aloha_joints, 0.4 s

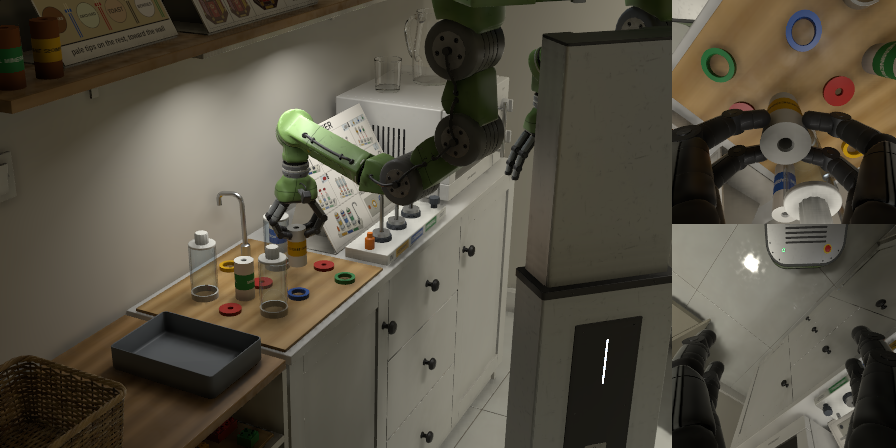R joints -13 -48 85 80 106 164 29, 367 -129 1031, 0 0 -100, 0 100 0, 126, tips 18 -74 147, 18 74 147, -18 74 147, -18 -74 147. L joints 36 -6 44 68 131 133 6, 418 444 910, 0 0 -100, -3 100 0, 26, tips 18 23 130, 18 -19 131, -18 -20 131, -18 21 131. Torso joints 809. Base. Camera -1525 891 1749, 89 -25 -38, -27 -96 -1
[0.630, -0.111, 0.762, 1.187, 2.289, 2.317, 0.113, 0.21, 0.018, 0.023, 0.130, 0.018, -0.019, 0.131, -0.018, -0.020, 0.131, -0.018, 0.021, 0.131, -0.231, -0.835, 1.491, 1.404, 1.846, 2.861, 0.506, 1.00, 0.018, -0.074, 0.147, 0.018, 0.074, 0.147, -0.018, 0.074, 0.147, -0.018, -0.074, 0.147, 0.809, 0.000, 0.000, 0.000]

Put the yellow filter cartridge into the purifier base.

[0.505, -0.208, 0.966, 1.213, 2.093, 2.578, 0.095, 0.09, 0.018, 0.014, 0.126, 0.018, -0.006, 0.123, -0.018, -0.005, 0.123, -0.018, 0.006, 0.123, -0.232, -0.833, 1.491, 1.402, 1.846, 2.861, 0.506, 1.00, 0.018, -0.074, 0.147, 0.018, 0.074, 0.147, -0.018, 0.074, 0.147, -0.018, -0.074, 0.147, 0.810, 0.000, 0.000, 0.000]
